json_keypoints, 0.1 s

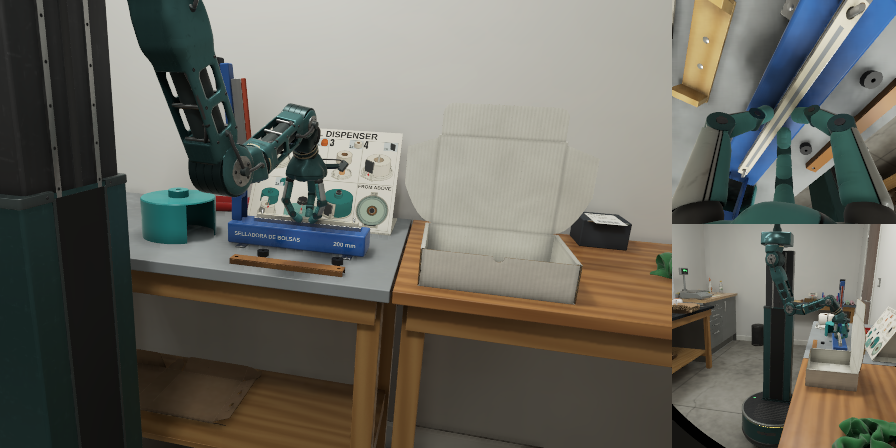R 176 453 80, 2 3 -100, 2 -100 -3, 23, tips 0 -23 152, 16 9 151, -15 9 151. Base. Camera 489 -660 373, -20 94 -26, 97 22 4
{"arm": {"points": [174.1, 449.7, 200.1, 175.6, 474.4, 80.8, 176.4, 431.7, 79.6], "thumb": [0.0, -23.1, 152.3], "index": [16.3, 9.4, 151.4], "middle": [-14.9, 8.6, 151.0]}, "base": [0.0, 0.0, 0.000]}

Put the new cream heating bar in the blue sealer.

{"arm": {"points": [173.8, 449.6, 200.2, 175.3, 482.0, 81.1, 176.3, 423.9, 79.4], "thumb": [0.0, -29.6, 152.3], "index": [23.3, 13.4, 152.4], "middle": [-24.9, 14.6, 152.0]}, "base": [-0.2, 0.0, 0.000]}
